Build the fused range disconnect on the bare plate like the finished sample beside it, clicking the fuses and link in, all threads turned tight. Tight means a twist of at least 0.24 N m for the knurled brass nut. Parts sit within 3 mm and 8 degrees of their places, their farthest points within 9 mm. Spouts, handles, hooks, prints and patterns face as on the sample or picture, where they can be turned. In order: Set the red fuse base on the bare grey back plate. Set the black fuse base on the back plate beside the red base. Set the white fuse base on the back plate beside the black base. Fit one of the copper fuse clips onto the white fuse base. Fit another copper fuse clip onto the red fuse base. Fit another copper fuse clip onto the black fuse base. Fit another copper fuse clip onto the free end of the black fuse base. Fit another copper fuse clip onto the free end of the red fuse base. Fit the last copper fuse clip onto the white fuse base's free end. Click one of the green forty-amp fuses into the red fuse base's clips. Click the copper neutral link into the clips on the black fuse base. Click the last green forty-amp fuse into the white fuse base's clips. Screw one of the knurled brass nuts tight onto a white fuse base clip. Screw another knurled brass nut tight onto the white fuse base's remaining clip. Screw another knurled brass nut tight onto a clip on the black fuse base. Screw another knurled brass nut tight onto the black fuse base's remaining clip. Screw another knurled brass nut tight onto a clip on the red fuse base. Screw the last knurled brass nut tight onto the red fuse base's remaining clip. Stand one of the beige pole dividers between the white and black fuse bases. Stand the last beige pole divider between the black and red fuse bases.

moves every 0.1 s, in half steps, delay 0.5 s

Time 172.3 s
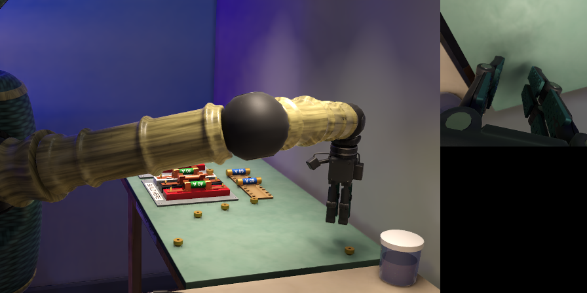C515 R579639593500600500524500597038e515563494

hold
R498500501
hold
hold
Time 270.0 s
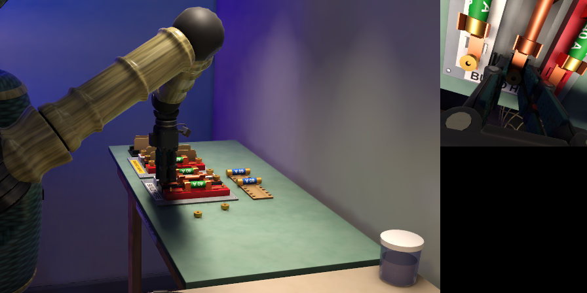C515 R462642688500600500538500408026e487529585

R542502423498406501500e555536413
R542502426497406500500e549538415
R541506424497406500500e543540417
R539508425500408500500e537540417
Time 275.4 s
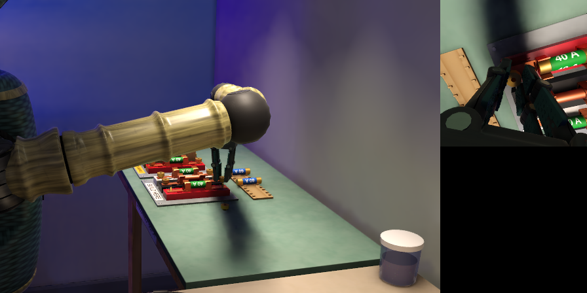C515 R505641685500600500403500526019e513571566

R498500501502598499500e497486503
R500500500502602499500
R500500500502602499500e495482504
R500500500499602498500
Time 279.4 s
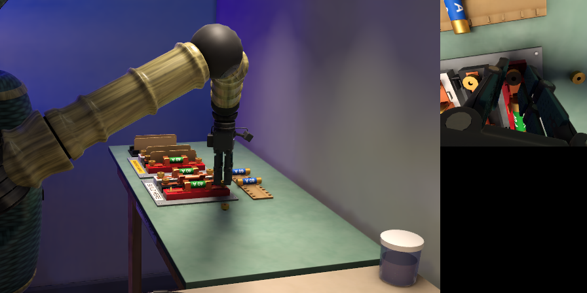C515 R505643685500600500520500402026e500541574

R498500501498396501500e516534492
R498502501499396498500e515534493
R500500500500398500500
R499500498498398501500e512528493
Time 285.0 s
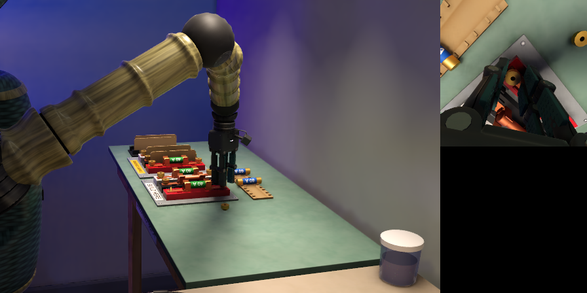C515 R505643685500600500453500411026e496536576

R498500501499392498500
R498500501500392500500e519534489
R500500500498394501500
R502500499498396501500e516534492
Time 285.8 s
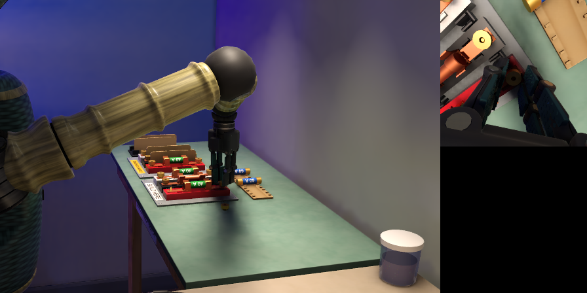C515 R505643685500600500595500469026e506552570

R500502500498398501500e510530497
R498500501497398500500
R497502500499396498500e509528498
R498498501500396500500
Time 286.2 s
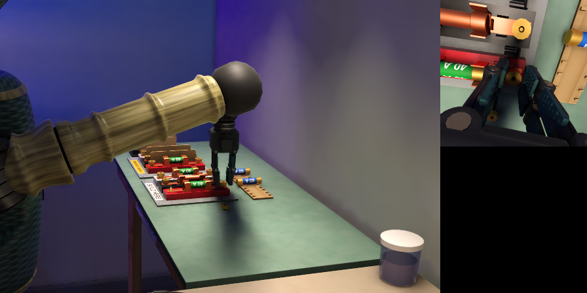C515 R505643685500600500593500536026e509559568

R502500499498396501500e507524496
R500500500498398501500
R497502500498398501500e506522495
R500498500500396500500
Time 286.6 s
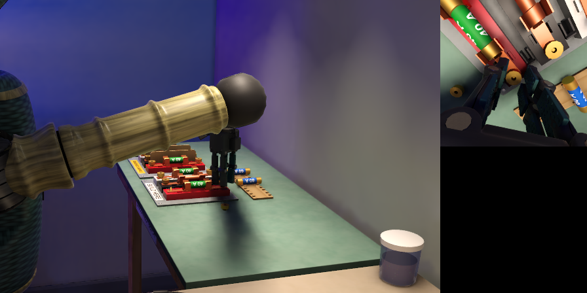C515 R505643685500600500541500591026e511564568

R500500500500396500500e506522495
R500500500498412501500
R500502500498452501500
hold
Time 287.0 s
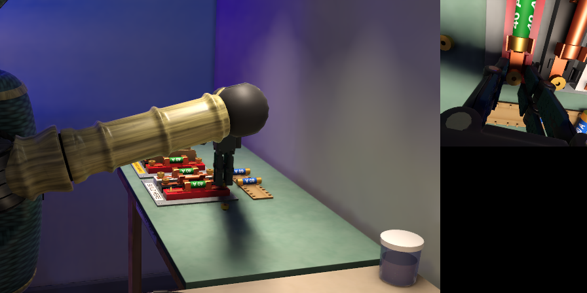C515 R505643685500600500457500590026e512569567

hold
R500500500502544499474e500498497
R498500501502588499500
R497498500500602500500e496482501
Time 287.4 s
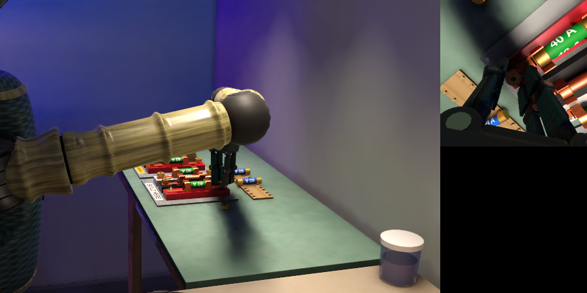C515 R505643685500600500414500551026e513572567

R499498498500604500500
R499498498502604499500e495482504
R499498498502604499500
R500498500500604500500e493476501
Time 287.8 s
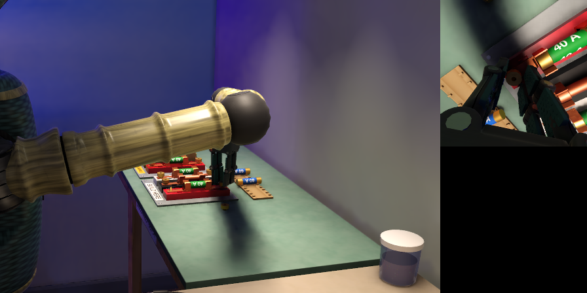C515 R505643685500600500433500574019e513571567

R500498500500602500500e494482502
R500498500502602499500
R500498500502604499500e491474502
R500498500502604499500
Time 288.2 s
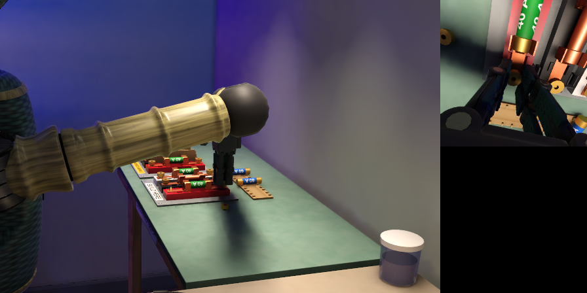C515 R505643685500600500495500600018e512566567

R500498500502604499500e490472503
R500498500502602499500e491474502
R500498500502604496500e490472503
R499496498502604496500
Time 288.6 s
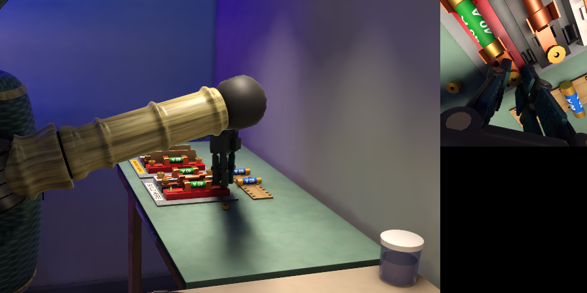C515 R505643685500600500566500575018e510562568

R500496500500604497500e484464506
R500496500500606497500
R500496500500606497500e481462511
R499496498500608497500
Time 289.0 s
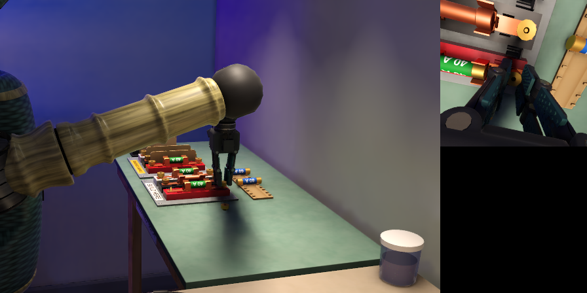C515 R505643685499600500600501507018e508556569

R499496498500608497500e476460512
R499496498500608497500e476462512
R499496498500608497500
R499496498500608497500e468456521
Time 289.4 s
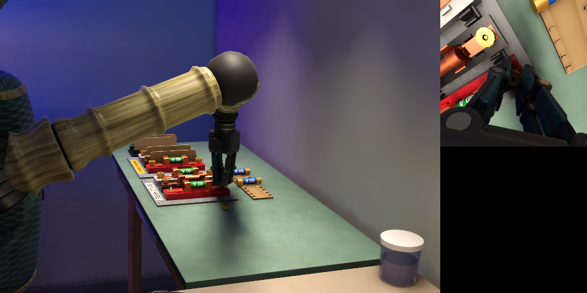C515 R505644685499600500574501433018e504549571

R499496498500608497500
R499496498500608497500e464458522
R499496498500610497500
R499496498502596499510e464462522
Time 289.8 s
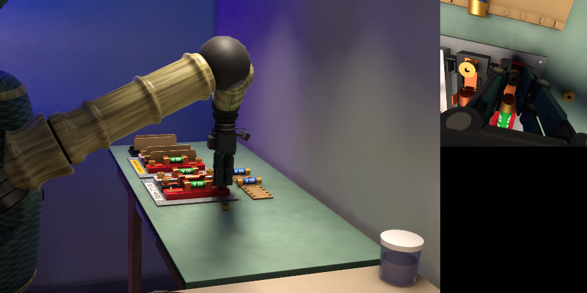C515 R505644685499600500492500400018e499541574

R499494498499518498508
R499494498499434498500e523520484
R502498499500394500500
R500502500498388501500e538544476
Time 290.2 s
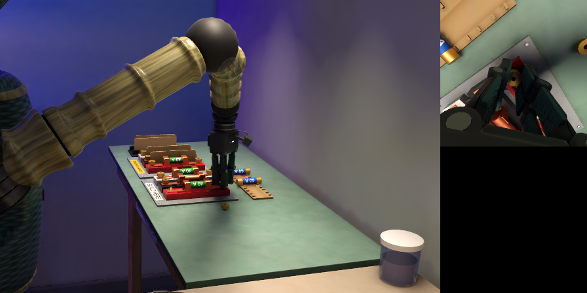C515 R505644685500600500422500438018e492532579

R498500501498388501500
R498500501500390500500e531542482
R500500500500392500500e530542483
R500502500498394501500
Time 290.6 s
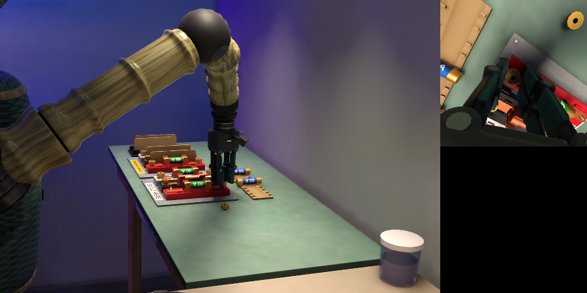C515 R505643685500600500441500419026e494534577

R501500502498392501500e523538486
R498500501499392498500e523540486
R500502500500392500500
R500500500498394501500e516532492
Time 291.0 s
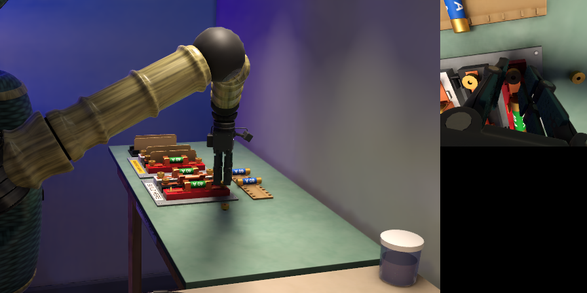C515 R505643685500600500510500400026e501543573

R500500500497396500500
R498500501500396500500e514530491
R497500500500396500500
R500502497498398501500e512530493
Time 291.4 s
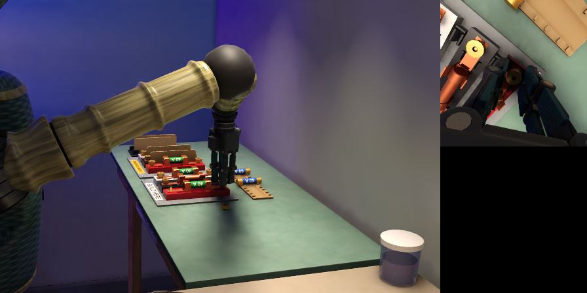C515 R505643685500600500579500439026e506551570

R500500500498398501500e512530493
R498502501500396500500e512530495
R500500500500396500500
R500500500500396500500e507524496
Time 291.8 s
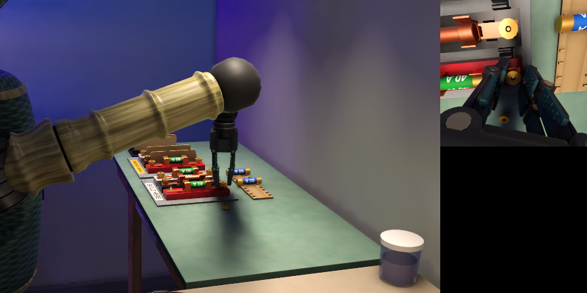C515 R505643685500600500597500523026e509557569

R498498501500396500500e507526496
R498500501497398500500e506524498
R500500500497398500500
R500500500498396501500e506522498
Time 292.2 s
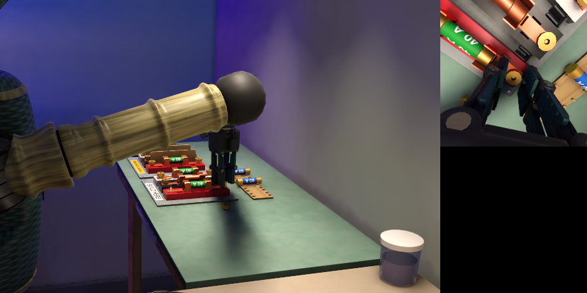C515 R505643685500600500561500579026e511563567

R500500500500396500500
R500502500500396500500e506522495
R498500501500406500500
R500500500498444501500
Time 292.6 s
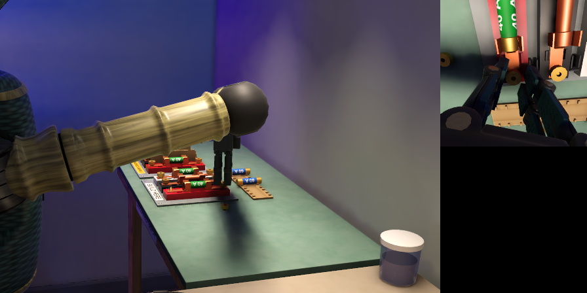C515 R505643685500600500488500599026e512568567

hold
R499500498500498500500
hold
R500500500500510500474
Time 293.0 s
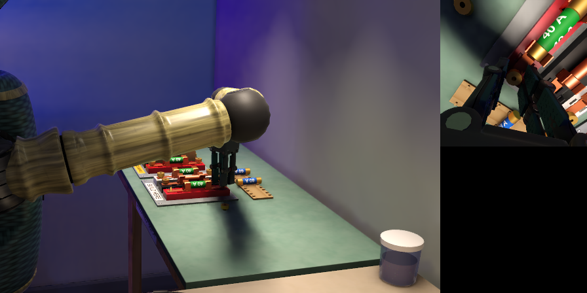C515 R505643685500600500422500562026e513572566

R498500501500548500500e498496501
R498500501502586499500e498494501
R500500500502602499500
R500500500502604499500e495482504
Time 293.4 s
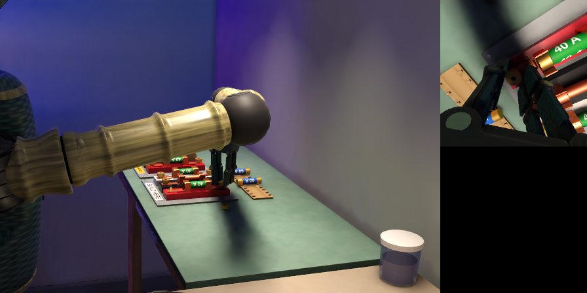C515 R505643685500600500413500549026e513572566

R500500500502602499500
R500500500502604499500e494478502
R500498500502604499500e496482501
R500500500502602499500
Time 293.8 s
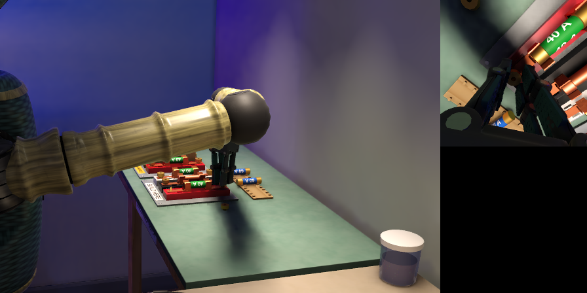C515 R505643685500600500442500582018e513570567

R500500500502604499500e493476501
R500500500502604499500
R499500498502604499500e491474502
R499500498500604497500e491474502
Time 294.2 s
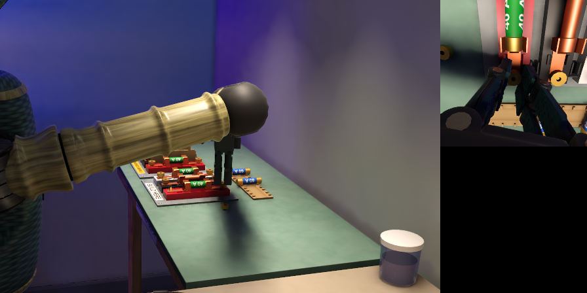C515 R505643685500600500526500597018e512566568

R499500498500604497500
R499500498500604497500e488470505
R499500498500602497500
R499500498500602497500e485468507
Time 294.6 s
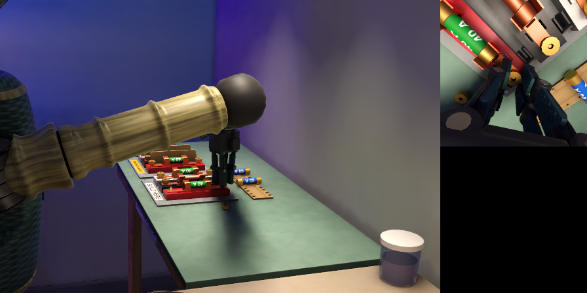C515 R505643685499600500581501559018e510561568

R499500498500604497500
R499500498499604498500e482466510
R499498498500604500500
R499498498502606499500e479464512
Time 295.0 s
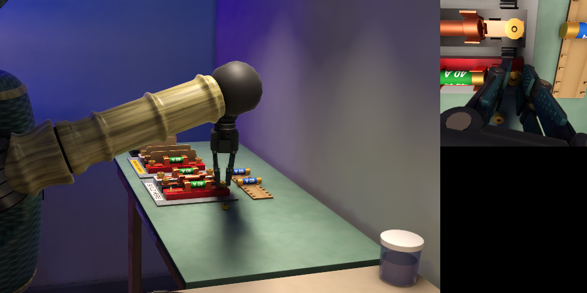C515 R505643685499600500599501484018e507555570

R499498498502608499500
R497498500502608499500e474462516
R497498500502608499500
R497498500502608499500e470458517
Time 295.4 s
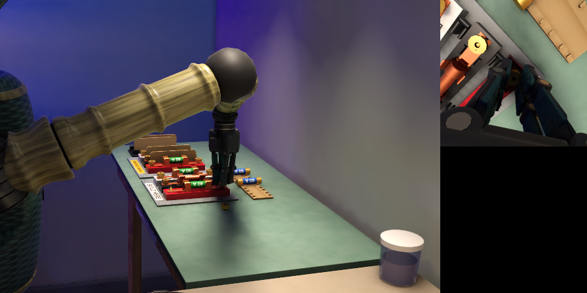C515 R505643685500600500559500419018e504547572

R497498500502608499500
R497498500502610499500e464458522
R497498500500598497510
R497496500500520497508e493490504
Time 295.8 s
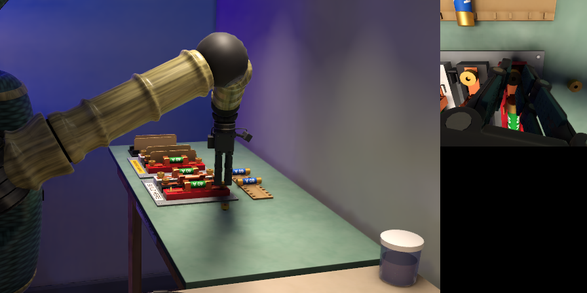C515 R505644685500600500482500402018e498539575

R497496500500436497500
R503500497500398500500e535538476
R503500500498390501500
R498500501498388501500e535544479
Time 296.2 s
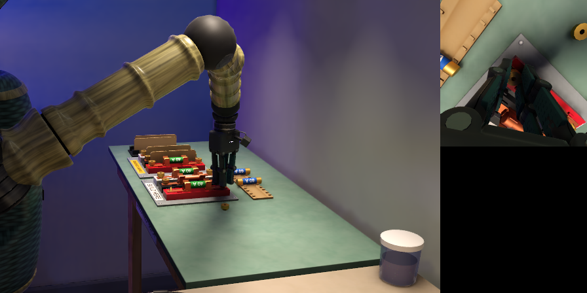C515 R505644685499600500416499446018e491531580

R498498501500390500500e533542480
R502500499500392500500e528540484
R500502500497394500500e523538486
R498502501497396500500
